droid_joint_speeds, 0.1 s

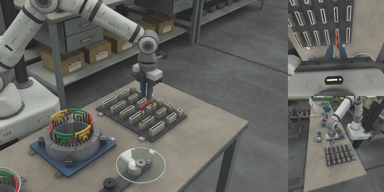R joints -43 33 86 0 61 -53, 491 402 1004, 0 0 -100, 100 10 0, 19. Torso joints 485. Camera 1246 -345 1675, -60 59 -54, 68 73 3

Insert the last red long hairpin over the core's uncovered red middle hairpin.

[0.00, 0.03, 0.03, 0.00, -0.06, 0.00, 0.83, 0.000]
